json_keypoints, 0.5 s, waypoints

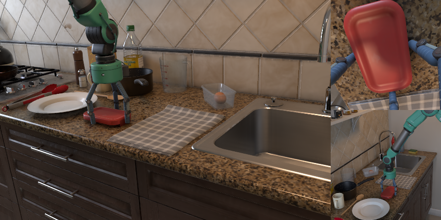R 464 427 9, 0 0 -100, 26 97 0, 119. Camera 483 -709 416, 14 94 -33, 98 -17 -6
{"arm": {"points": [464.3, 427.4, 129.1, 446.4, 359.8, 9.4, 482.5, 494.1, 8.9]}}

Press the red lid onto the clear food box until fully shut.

{"arm": {"points": [466.4, 427.5, 152.0, 452.3, 374.0, 32.1, 480.9, 480.2, 31.9]}}
